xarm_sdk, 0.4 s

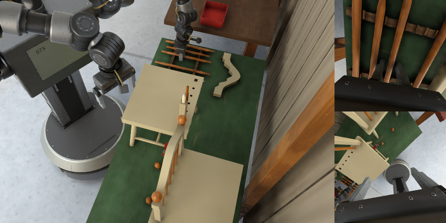R 455 30 534, 0 0 -100, 0 -100 0, 110. L 168 617 16, 0 0 -100, 53 -85 0, 31. Base. Camera 981 -229 1375, -38 34 -86, 66 75 1
right.set_servo_cartesian([455.5, 30.2, 533.9, 180.0, 0.0, 0.0])
right.set_gripper_position(850)
left.set_servo_cartesian([167.6, 617.5, 15.7, -179.9, -0.1, 31.8])
left.set_gripper_position(243)
base.move(0.0, 0.0, 0.0)

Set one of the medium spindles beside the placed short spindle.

right.set_servo_cartesian([455.6, 30.2, 533.8, 180.0, 0.0, 0.0])
left.set_servo_cartesian([167.6, 617.4, 15.5, -179.9, -0.2, 31.8])
left.set_gripper_position(0)
